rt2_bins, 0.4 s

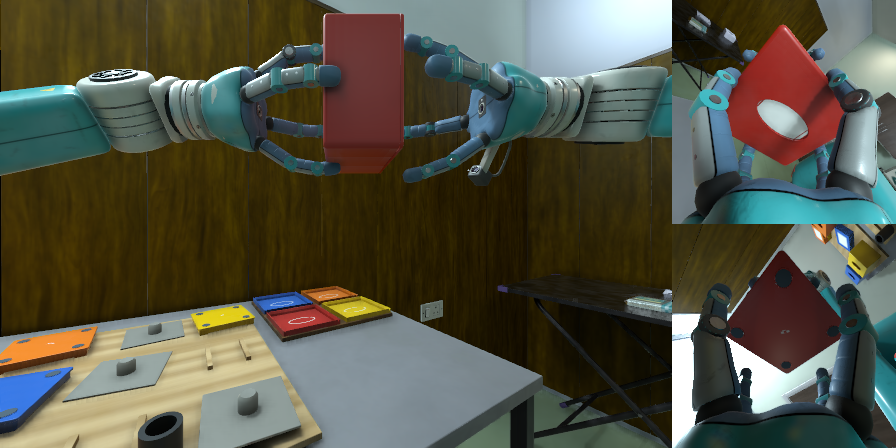R 451 -84 370, 0 100 0, -100 0 3, 126, tips 0 -73 123, 73 0 123, 0 73 123, -73 0 123. L 451 9 368, 0 -100 1, 0 1 100, 110, tips 0 62 125, 63 0 124, 0 -61 125, -64 0 124. Base. Head 0 0. Camera 168 0 245, 100 0 0, 0 -100 0

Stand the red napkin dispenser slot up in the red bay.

0 128 128 128 128 128 128 0 128 128 128 128 128 128 128 128 128 128 128 128 128 128 128 128 128 128 62 128 128 128 128 128 128 128 128 128 128 128 128 128 130 120 128 128
